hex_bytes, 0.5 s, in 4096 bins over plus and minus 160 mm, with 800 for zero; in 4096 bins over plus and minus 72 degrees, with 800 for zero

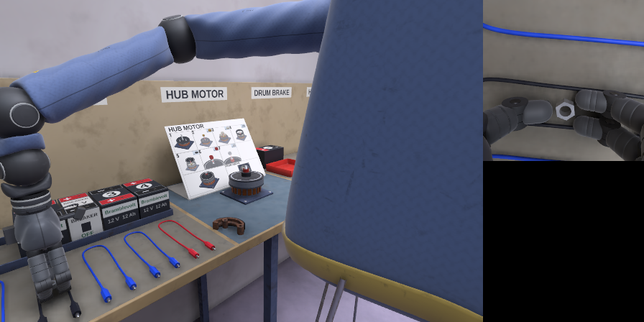R -406 384 462, -1 100 0, 71 0 -71, 22, tips 0 -23 158, 15 21 159, -15 22 160. Base. Camera 386, 0 25 97, 100 2 0

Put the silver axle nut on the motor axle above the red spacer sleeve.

8087FE807800800800EE18008518038007AA8018007A57FD800800800
